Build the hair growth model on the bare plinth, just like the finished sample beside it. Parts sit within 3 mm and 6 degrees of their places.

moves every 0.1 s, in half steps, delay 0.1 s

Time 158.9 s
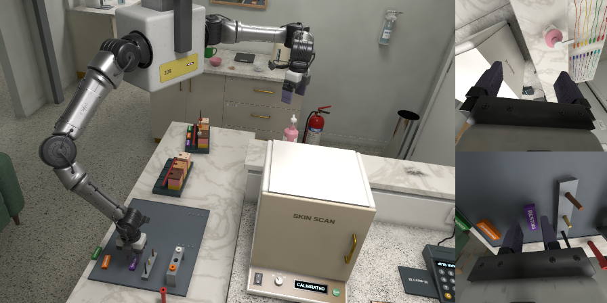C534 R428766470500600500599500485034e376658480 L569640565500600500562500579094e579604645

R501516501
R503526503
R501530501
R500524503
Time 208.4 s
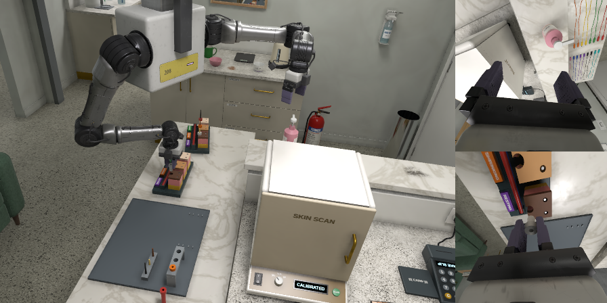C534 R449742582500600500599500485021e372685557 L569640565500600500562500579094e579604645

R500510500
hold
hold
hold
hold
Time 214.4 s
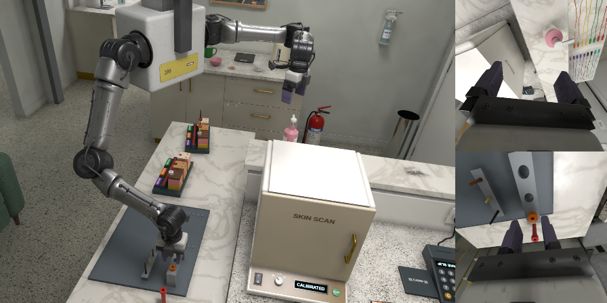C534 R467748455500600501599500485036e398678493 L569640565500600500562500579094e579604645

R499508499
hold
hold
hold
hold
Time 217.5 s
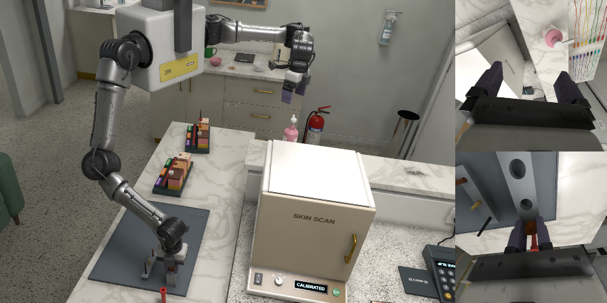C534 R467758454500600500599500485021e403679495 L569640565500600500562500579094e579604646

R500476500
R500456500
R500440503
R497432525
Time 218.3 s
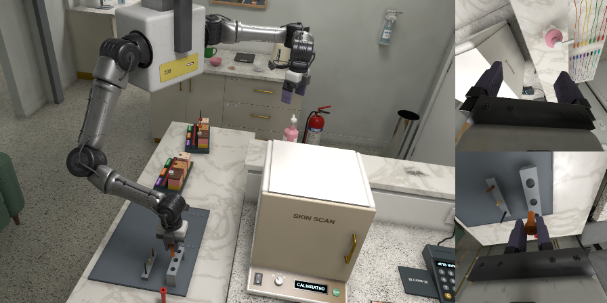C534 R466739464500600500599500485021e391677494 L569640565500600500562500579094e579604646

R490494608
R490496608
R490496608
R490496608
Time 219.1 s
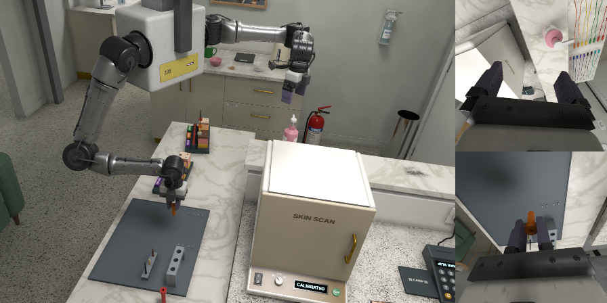C534 R461735512500600500599500485021e380683514 L569640565500600500562500579094e579604645

R490496608
R490496605
R490496605
R490496608e496510558
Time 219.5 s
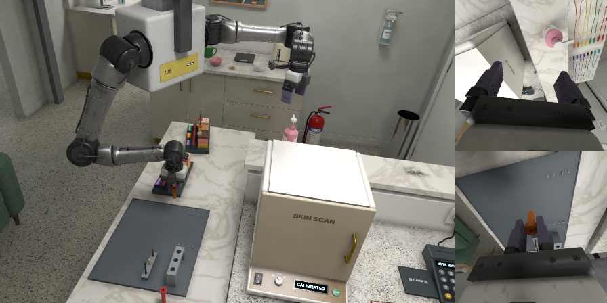C534 R459734535500600500599501485021e377686527 L569640565500600500562500579094e579604645

R490496608
R490496605
R488496606501500501500
R490496608
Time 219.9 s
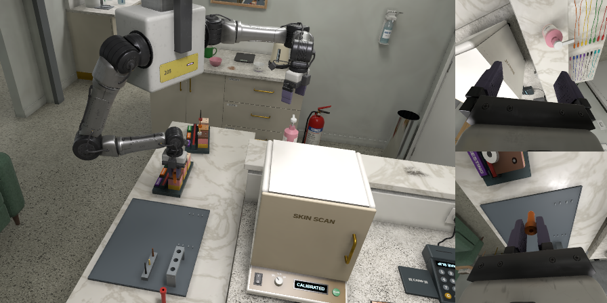C534 R456733559500600500599500485021e377688540 L569640565500600500562500579094e579604645

R491496606e504498562
R490498605e503496559
R490502602e502496561
R490508593e503494557
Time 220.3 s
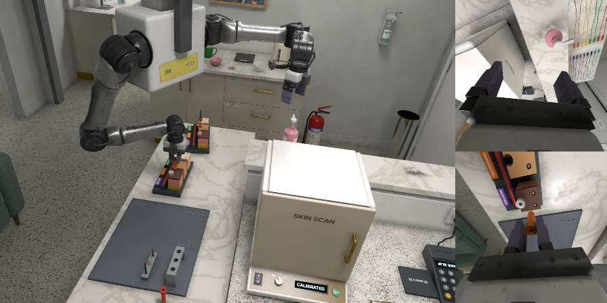C534 R454733582499600500599501485021e377688555 L569640565500600500562500579094e579604645

R491514581e505494547
R495522559
R496528538
R497524520
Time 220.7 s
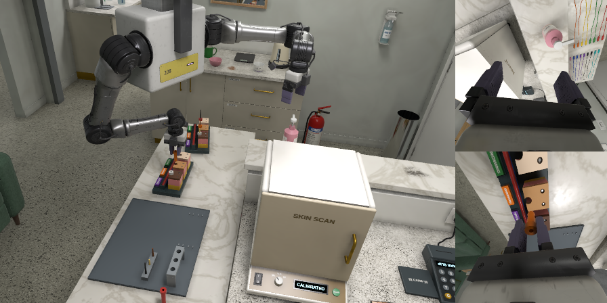C534 R452736600499600500599501485021e378687566 L569640565500600500562500579094e579604645

R499518507
hold
R501502499
hold
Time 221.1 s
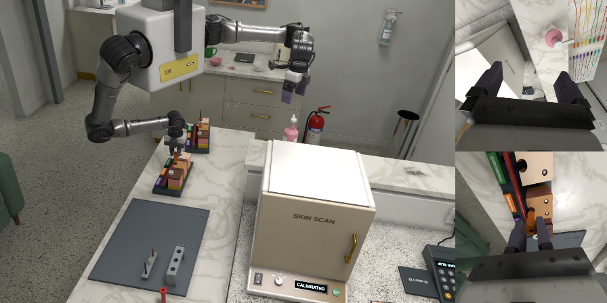C534 R452740603499600501599501485021e379687567 L569640565500600500562500579094e579604645

hold
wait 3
R497506500
R497512500
R499514501500500497500
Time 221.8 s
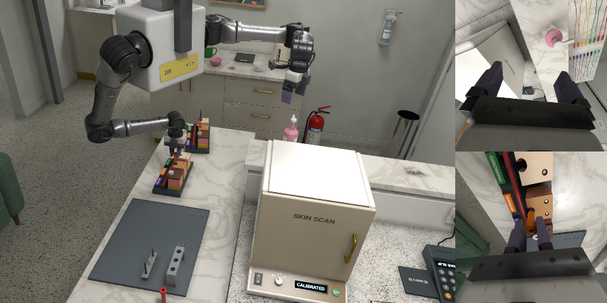C534 R451741603499600501599501485021e379687567 L569640565500600500562500579094e579604646

R500518500
R500528500
R500538500
R500538500e511506491
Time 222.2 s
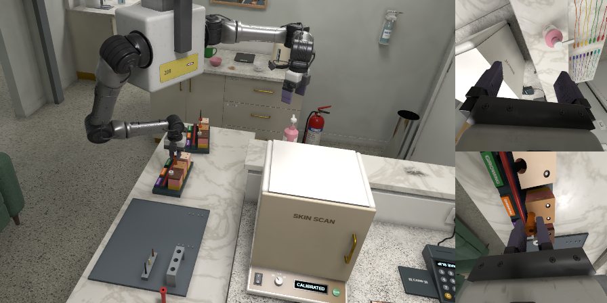C534 R451746603500600501599500485021e379687566 L569640565500600500562500579094e579604646

R500534500
R500524500
R500514500
R500506500
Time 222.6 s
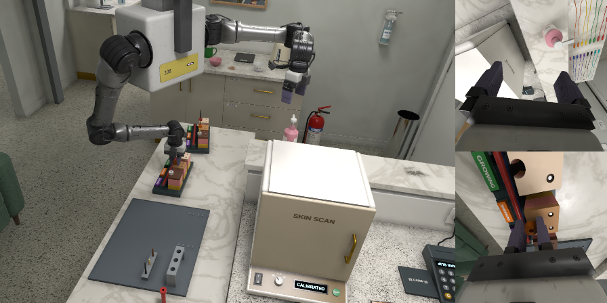C534 R451753603500600501599500485021e381688565 L569640565500600500562500579094e579604645

hold
hold
R500500500
hold
hold
R500500500500500500511
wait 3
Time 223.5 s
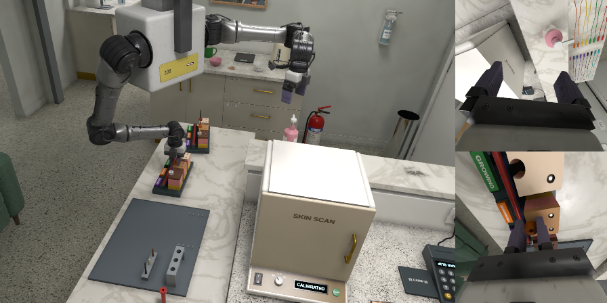C534 R451753603500600501599500485021e381688565 L569640565500600500562500579094e579604645

hold
hold
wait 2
R500490500
R500478497
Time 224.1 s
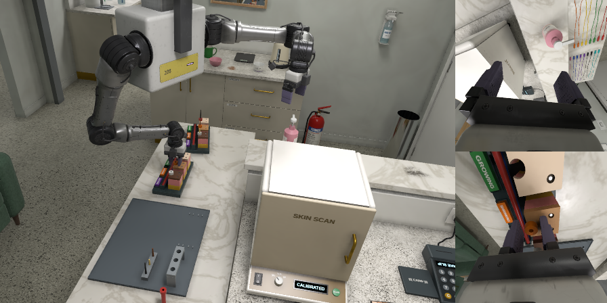C534 R451753603500600501599500485032e381688565 L569640565500600500562500579094e579604646

R501464484500498500500
R501456465500496500500
R503464433500494500500e490504453
R505478409499492501504e492508434
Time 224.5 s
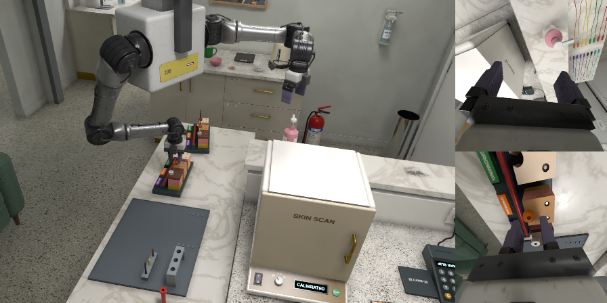C534 R452746599500600501599500486032e378687563 L569640565500600500562500579094e579604646

R506488394499492501500e494506427
R506496394500492500500e493502424
R506500394500490500500e495498422
R507502392500490500500e498496422
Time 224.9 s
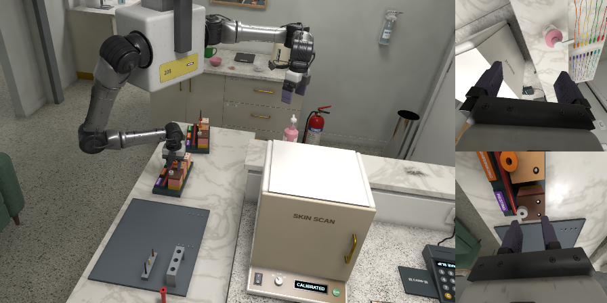C534 R453743577500600501600500492036e377688548 L569640565500600500562500579094e579604646

R507502392500490500500e498492422
R506502394500492500500e498488425
R506502394500492500500e499486426
R506504394500490500500e501484428
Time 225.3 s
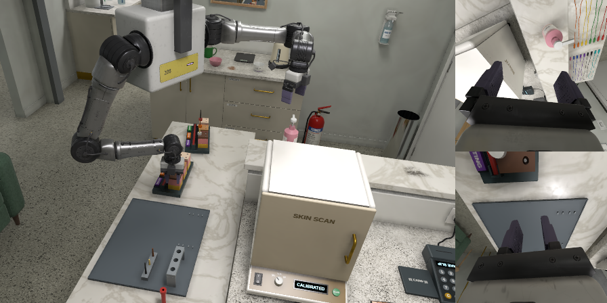C534 R454743554500600501600500500036e376687531 L569640565500600500562500579094e579604646

R506504394499490501500e502480429
R506502394500492500500e503476431
R506502394499492499500
R504502392499490499500
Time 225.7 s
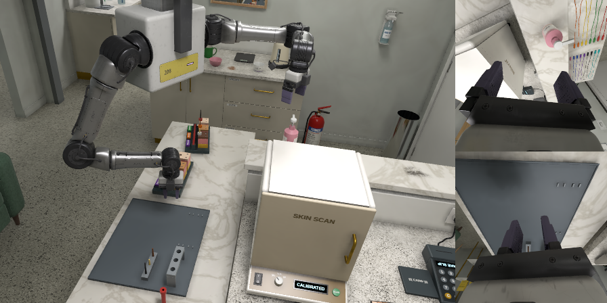C534 R456744530500600501600500507036e377682515 L569640565500600500562500579094e579604646

R506502394500490500500
R506502394500492500500
R506502394500492500500
R504502395499490501500
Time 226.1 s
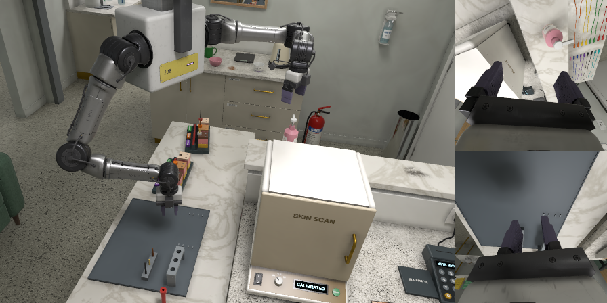C534 R457744506500600501599500514036e378677502 L569640565500600500562500579094e579604646

R506502394499490501500
R506502394500492500500
R506502394499492499500
R506502394499490499500
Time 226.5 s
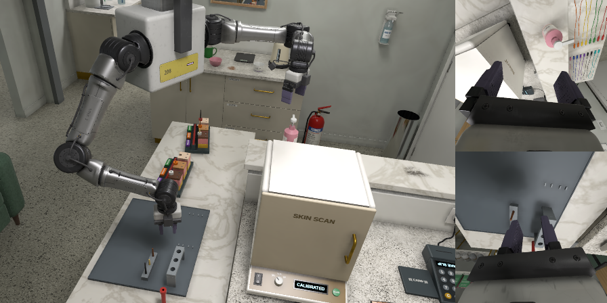C534 R458745483499600501598500521036e382672493 L569640565500600500562500579094e579604646

R506502394500490500500
R506502394500492500500
R506504397500492500500
R506508400499492501500
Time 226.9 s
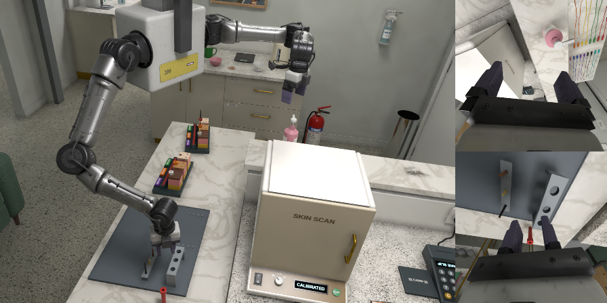C534 R460745459500600501596500528036e389669485 L569640565500600500562500579094e579604646

R506512408497492500500
R505518421499492499500
R502524441500494500500
R502526460499496501500
